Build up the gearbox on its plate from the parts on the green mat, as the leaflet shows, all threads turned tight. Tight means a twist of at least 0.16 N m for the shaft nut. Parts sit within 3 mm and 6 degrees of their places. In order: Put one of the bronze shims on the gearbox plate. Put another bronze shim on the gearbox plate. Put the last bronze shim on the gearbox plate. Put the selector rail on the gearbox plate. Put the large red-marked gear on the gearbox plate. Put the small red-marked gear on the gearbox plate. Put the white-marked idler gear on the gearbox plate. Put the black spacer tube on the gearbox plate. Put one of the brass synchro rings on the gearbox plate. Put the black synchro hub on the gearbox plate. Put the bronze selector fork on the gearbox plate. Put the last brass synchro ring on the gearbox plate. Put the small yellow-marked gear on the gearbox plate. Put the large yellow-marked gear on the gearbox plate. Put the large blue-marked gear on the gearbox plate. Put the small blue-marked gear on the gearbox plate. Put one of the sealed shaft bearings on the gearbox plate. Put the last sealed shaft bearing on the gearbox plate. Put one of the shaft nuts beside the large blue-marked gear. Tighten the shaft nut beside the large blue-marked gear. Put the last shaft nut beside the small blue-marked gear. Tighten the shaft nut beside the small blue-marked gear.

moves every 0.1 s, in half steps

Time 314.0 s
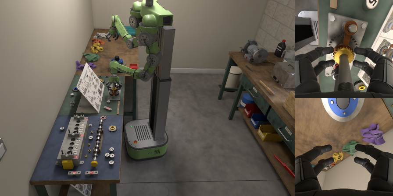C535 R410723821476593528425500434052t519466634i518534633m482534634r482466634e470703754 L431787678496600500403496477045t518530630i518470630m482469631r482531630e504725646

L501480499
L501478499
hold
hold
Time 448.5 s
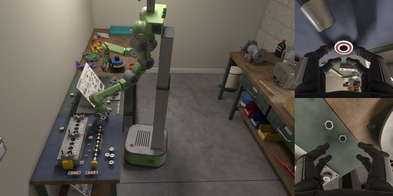C535 R405779758500600500560500580071t519457646i518543647m482543647r482458647e478715733 L420798596513594532407500537042t519528646i518471646m482486643r482514643e474718618

L503490500t500495498i500508498m500493502r500507502
L503484500t500495499
L503484500
L500490500
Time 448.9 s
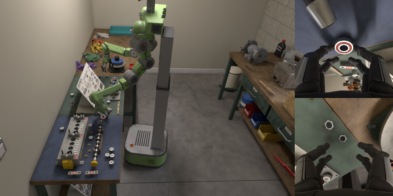C535 R405779758500600500560500580071t519457646i518543647m482543647r482458647e478715733 L421796596512594532407500537043t519529646i518470646m482480644r482520645e475717618

Lt500492498i500510498m500501500r500498500
Lt500490498i500512497m500504499r500496499
L503498500t500489497i500514496m500506498r500494498
L503492500t500487496i500517495m500508497r500493497
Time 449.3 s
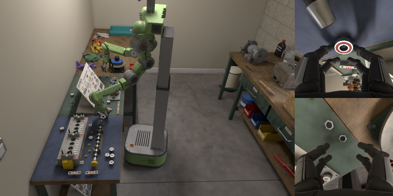C535 R405779758500600500560500580071t519457646i518543647m482543647r482458647e478715733 L420796596513594532407500537042t519528646i518470646m482484643r482516643e475717618

L501484501t500486496i500520494m500508497r500492497
L501470507501504499500r500495498
L501454513504506499500m500502499
L494438527506510497500
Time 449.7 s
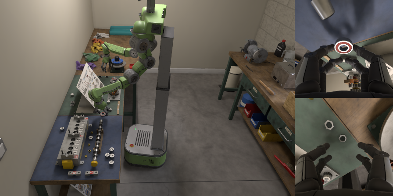C535 R405779758500600500560499580071t519457646i518543647m482543647r482458647e478715733 L420788598514593533408500539041t519528646i518471646m482490641r482510641e475715618

L488428543507514496500
L476424557507516496500
L467428568506518497500
L461432576504520499500
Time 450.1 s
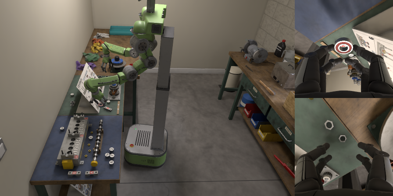C535 R405779758500600500560499580071t519457646i518543647m482543647r482458647e478715733 L415773611520592534414500551041t519528646i518471646m482490641r482510641e473709620

L459436580500518500500
L460440584499514501500
L463444587497512503500
L472446591497508503500
